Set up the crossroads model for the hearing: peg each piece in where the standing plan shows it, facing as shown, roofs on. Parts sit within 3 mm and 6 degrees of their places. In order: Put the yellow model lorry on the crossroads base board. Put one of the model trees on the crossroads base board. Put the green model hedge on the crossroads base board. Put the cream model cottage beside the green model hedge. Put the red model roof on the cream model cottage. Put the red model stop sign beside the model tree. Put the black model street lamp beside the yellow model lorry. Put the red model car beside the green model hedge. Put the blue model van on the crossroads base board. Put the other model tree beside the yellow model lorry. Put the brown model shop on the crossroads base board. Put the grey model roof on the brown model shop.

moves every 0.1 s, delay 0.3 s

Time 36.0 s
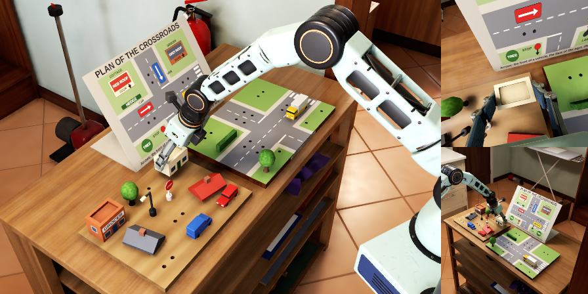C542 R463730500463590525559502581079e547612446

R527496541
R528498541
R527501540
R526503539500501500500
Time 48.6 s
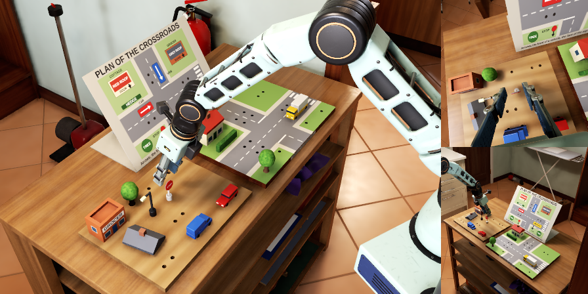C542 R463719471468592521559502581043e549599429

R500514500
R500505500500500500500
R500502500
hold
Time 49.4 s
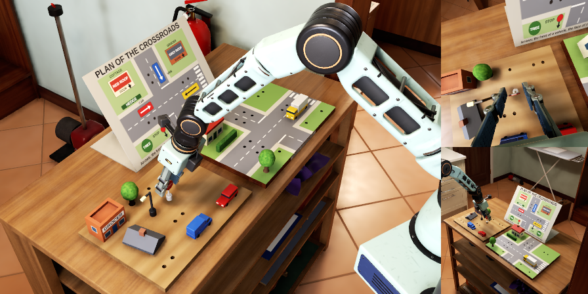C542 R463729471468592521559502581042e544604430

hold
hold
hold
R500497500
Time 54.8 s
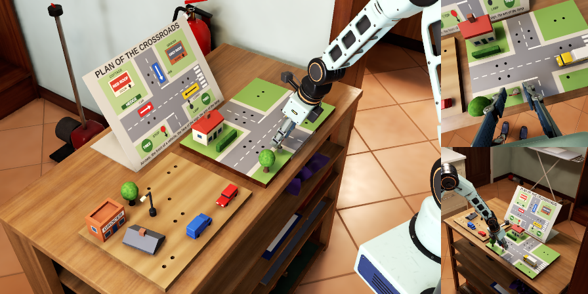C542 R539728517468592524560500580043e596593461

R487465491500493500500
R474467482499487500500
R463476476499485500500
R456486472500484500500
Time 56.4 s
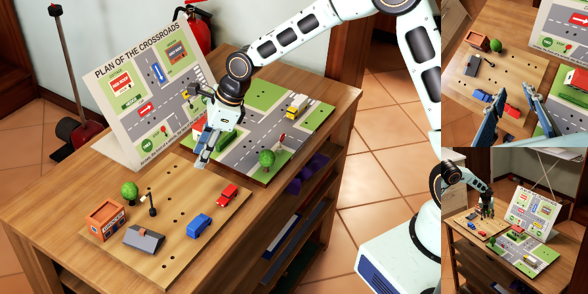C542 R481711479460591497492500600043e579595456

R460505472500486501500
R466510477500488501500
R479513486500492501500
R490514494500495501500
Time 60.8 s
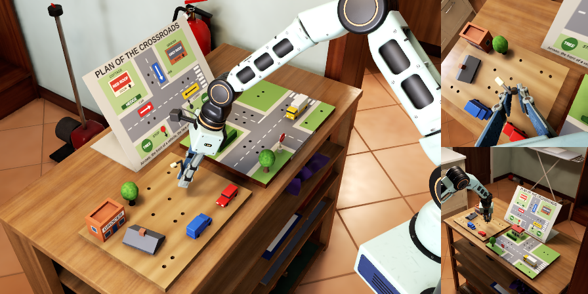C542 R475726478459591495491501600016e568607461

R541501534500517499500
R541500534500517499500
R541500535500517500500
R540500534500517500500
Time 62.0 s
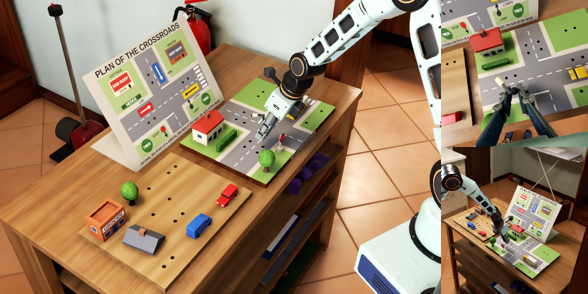C542 R529727522467591524563502578016e591596462

R541501534500517500500
R540503532500517500500
R536507528501516499500
R529511523501513499500
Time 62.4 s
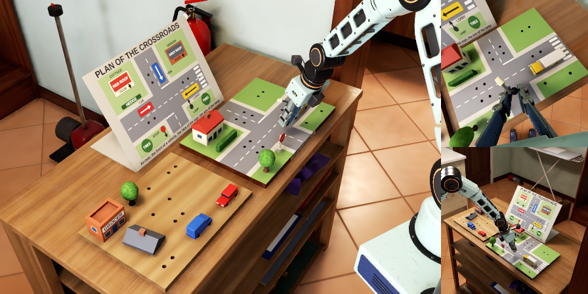C542 R547727537474591531580503560016e594597464

R518514515501509500500
R508514507500505500500
R502509502
hold
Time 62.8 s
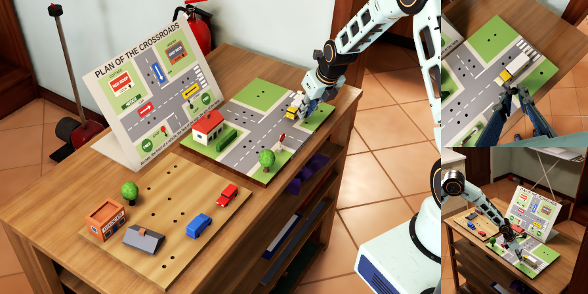C542 R562731548482592536591502541016e595600467

hold
hold
R500501500500499500500
R501502500500498500500
R501502500
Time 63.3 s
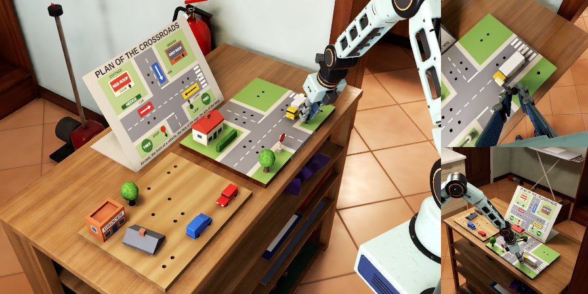C542 R563734549483592536592502539016e594603470

R500502500
R499504499
R500506499
R500507500
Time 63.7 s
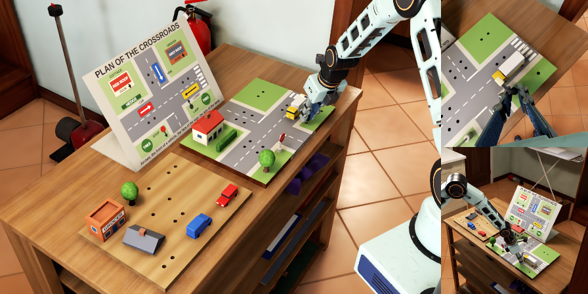C542 R563734549482592536592502540016e595603470

R500507500
R500504500
hold
hold
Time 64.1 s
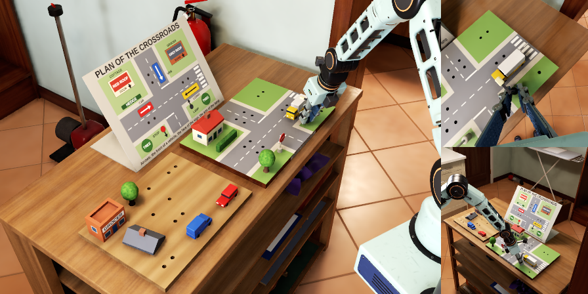C542 R563737549482592536592502540016e595604471

R500501500500500500527
hold
hold
hold
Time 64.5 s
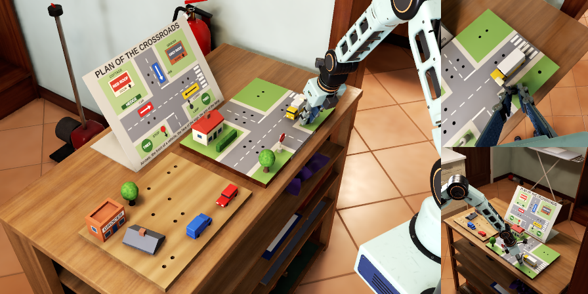C542 R563737549482591536592502540016e595605471

hold
R500502500
hold
hold
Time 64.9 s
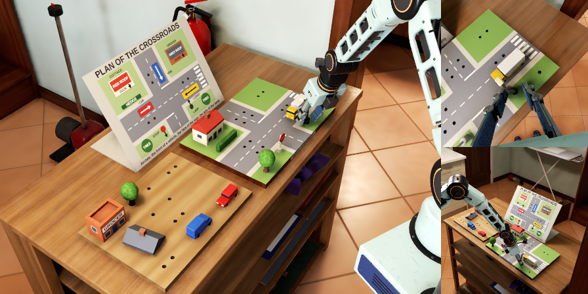C542 R563737549482591536592502540043e595605471

R500484500
R500467500
R500457500
R498459498499502501500
R489465488495505505500
R478472476491509509500
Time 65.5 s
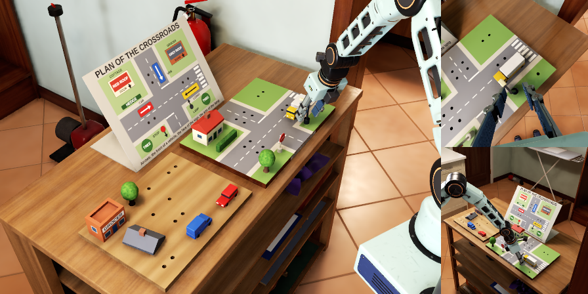C542 R563728549482591536592502540044e596598466

R473483467489511510500
R470491464489511509500
R469497462488511508500
R468499462487511507500
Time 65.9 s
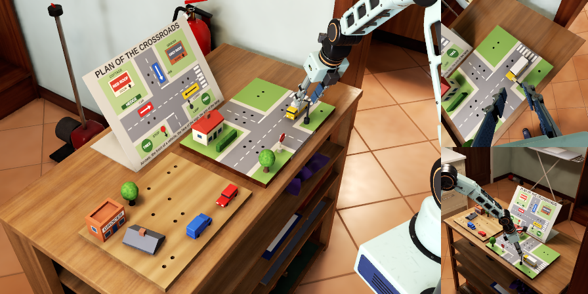C542 R558715544478592532594511533044e598592460

R469500462487511506500
R470500463486510505500
R470500463486510504500
R470501463486511503500
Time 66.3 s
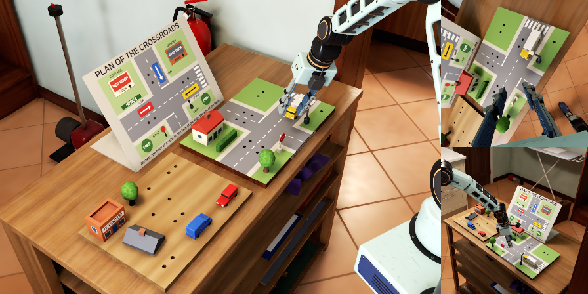C542 R545713528471594520595527514044e595589455

R469501461485511501500
R470501463485511500500
R469502463486511499500
R470503462486511498500
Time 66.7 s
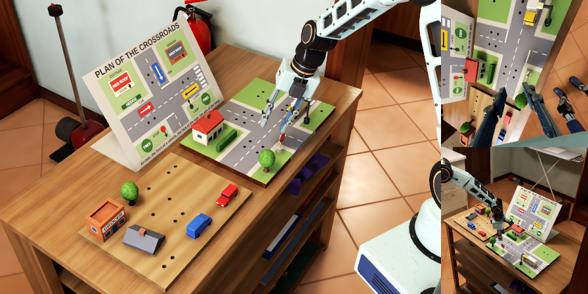C542 R532713511467594505594533492044e590588452

R470505462486511497500
R470508463487511496500
R471514464487511495500
R473518466488511494500
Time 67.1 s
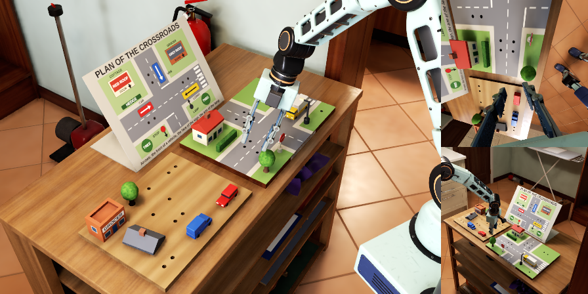C542 R518713495468594490591528470044e583589450

R479524473489510493500
R485527481491509494500
R492525490494506496500
R497519496497503498500
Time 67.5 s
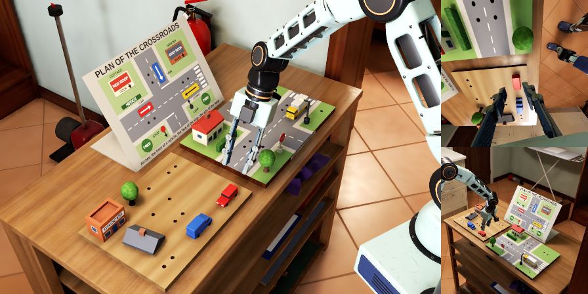C542 R506719479472593476586513450044e572594450

R500510499499502499500
hold
R500500500
hold
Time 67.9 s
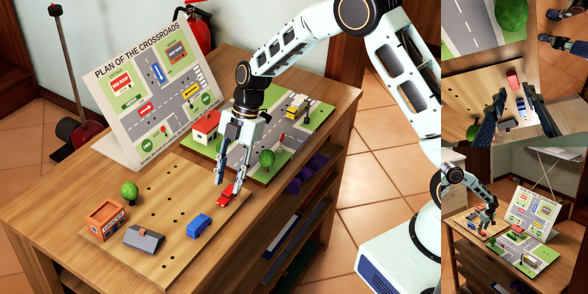C542 R501729473477592469581501442044e564602454

R500502500
R500510500
R501518500
R500518500
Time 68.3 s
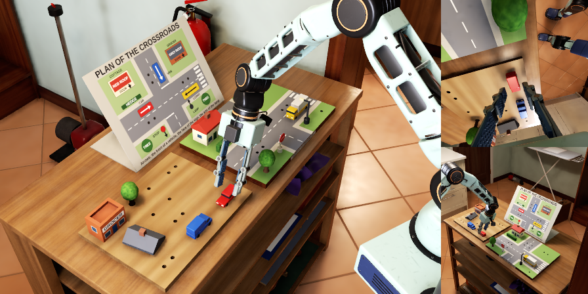C542 R501730473477592469581501441044e564602454

R500512500
R500505500
R500502500
hold
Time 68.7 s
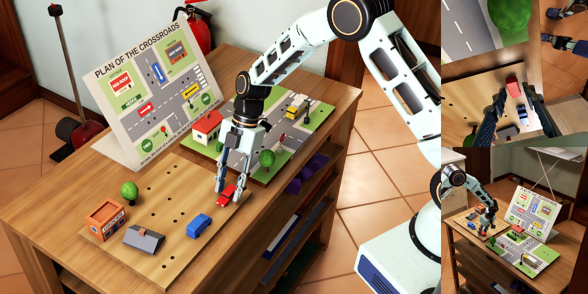C542 R502736473477592469581501441044e562606456

R500500500500500500460
R500500500500500500460
R500500500500500500460
hold
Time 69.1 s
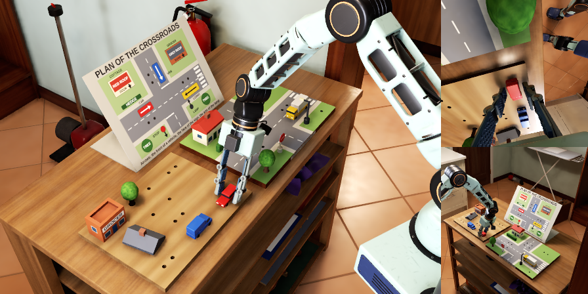C542 R501738473476592469581501441044e562607457

hold
hold
hold
R500497500
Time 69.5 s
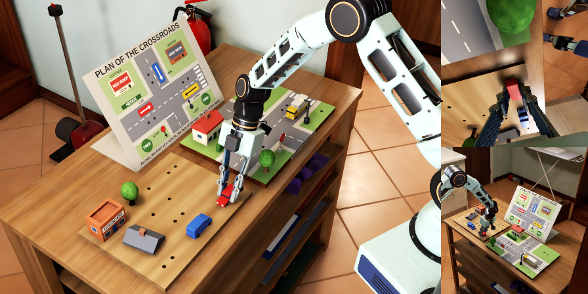C542 R501738473476592469581501441026e562607457

R500493500
R501489500
R501487500
R500490500
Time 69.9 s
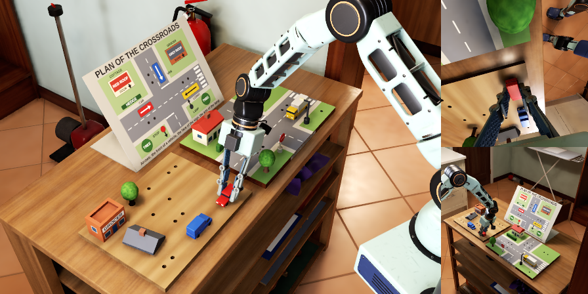C542 R501737473476592469581501441026e562606457

hold
hold
hold
R500495502502495503500
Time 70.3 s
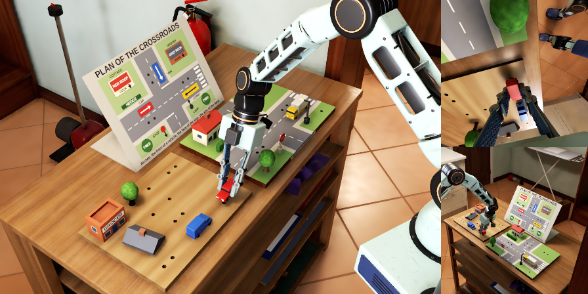C542 R502733473476592469581501441026e563603455

R500491504505489505500
R501491506507486506500
R501493507508485506500
R502495509509485506500
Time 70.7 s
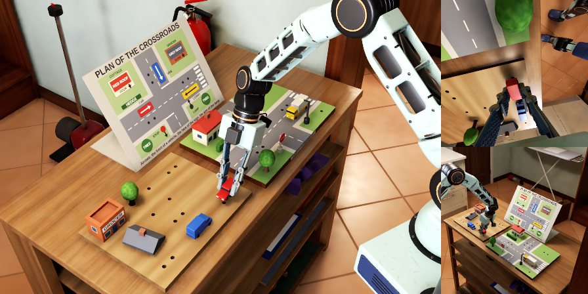C542 R502731474476592470584505445026e564603455

R502496510509485506500
R503497510509485506500
R502497511509485505500
R502498511509485504500
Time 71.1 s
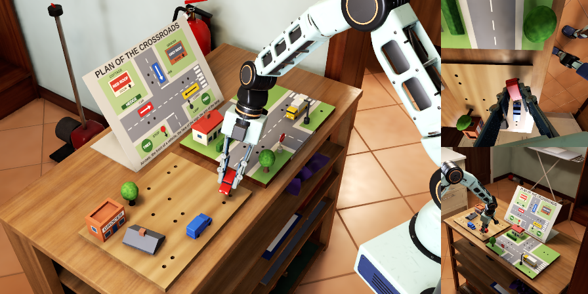C542 R502728477473594477592518466026e568600454

R502498510510484504500
R502499510510484503500
R503499511510485502500
R502499511510485502500
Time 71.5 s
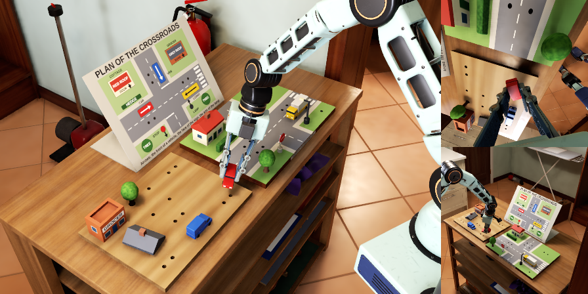C542 R503727482471594484596528491026e571598455

R502499511510485501500
R503500510510485500500
R502500511510484500500
R502499511510484500500
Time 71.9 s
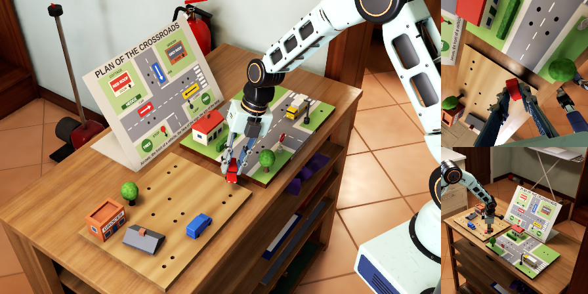C542 R504727486470595492593531518026e573597455

R503499511510484499500
R503500510510485498500
R502500510510485497500
R502500510509485497500
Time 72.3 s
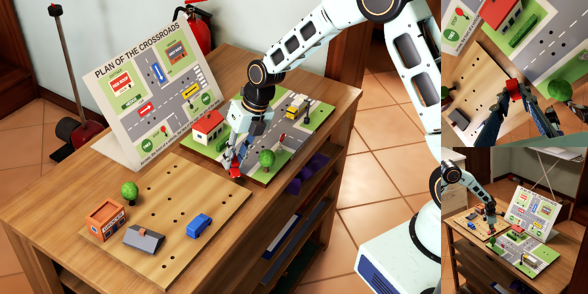C542 R505727491472596499586526544026e574596454

R502500511509484497500
R503500511509484496500
R503500510509484495500
R503500510509485494500
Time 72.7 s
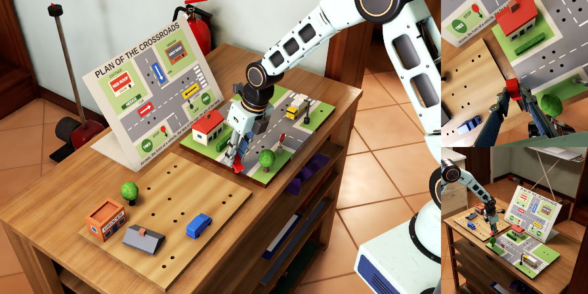C542 R506727495475596507574515565026e573596453

R502500511508485494500
R502500511508484494500
R503500510507484493500
R503499510507485493500
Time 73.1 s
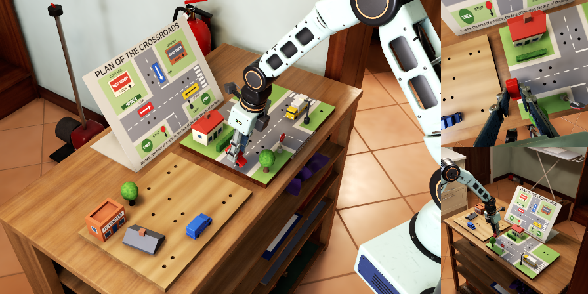C542 R507727500480597515554498584026e570596451

R503499511507485493500
R503500510506484492500
R503500510505484491500
R503500510505485491500
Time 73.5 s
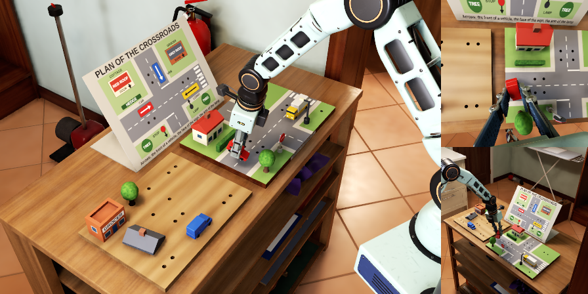C542 R509727504485597521536486592026e568597450

R502500510505485491500
R503501510504484491500
R503501511503484491500
R503501511502485490500
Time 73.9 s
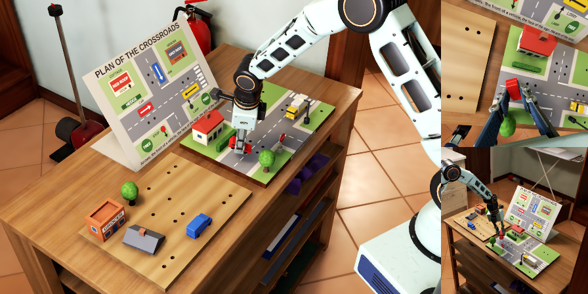C542 R510727508492596526510475596026e565598450

R503501510502485490500
R502501509502484490500
R503501509501484490500
R503501510500485490500
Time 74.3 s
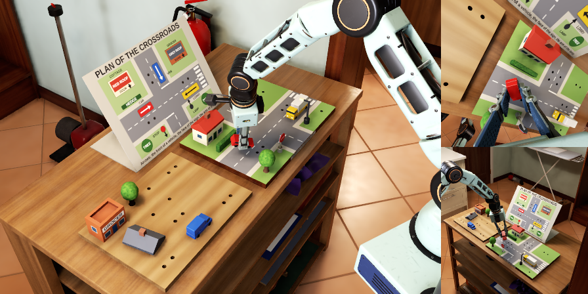C542 R511728513499596529484472594026e563601452

R503502510500485490500
R503503510499485490500e499511511
R502502510499485490500
R503503510498485490500
